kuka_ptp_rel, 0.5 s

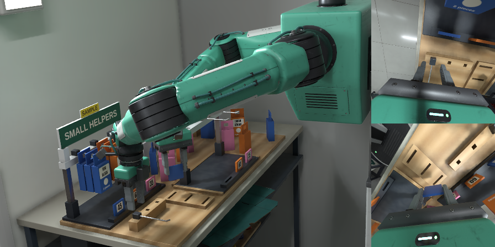R joints 83 -5 -106 81 85 -73 -55, 503 160 117, 0 0 -100, 61 80 0, 49. L joints 77 64 -103 107 76 -69 -134, 518 368 95, 0 0 -100, 0 -100 0, 38. Torso joints 791. Base. Camera -272 1444 724, 47 -83 -29, -88 -47 -8

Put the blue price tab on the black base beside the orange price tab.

R: PTP_REL {A1 1.51, A2 2.83, A3 0.46, A4 6.87, A5 -0.28, A6 -0.37, A7 24.42}
R: GRIP(46.4)
L: PTP_REL {A1 0.16, A2 0.05, A3 0.06, A4 0.03, A5 0.16, A6 -0.18, A7 -0.08}
SET_torso({t1 -2.0})
